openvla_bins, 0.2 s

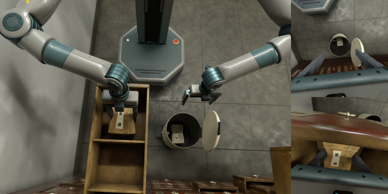R -93 89 819, -1 58 81, 100 5 -2, 86. L 264 26 989, 0 38 92, 100 -2 1, 128. Camera 1671, 0 -28 -96

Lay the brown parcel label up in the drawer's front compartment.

128 129 129 127 128 128 250 128 128 128 128 128 128 255
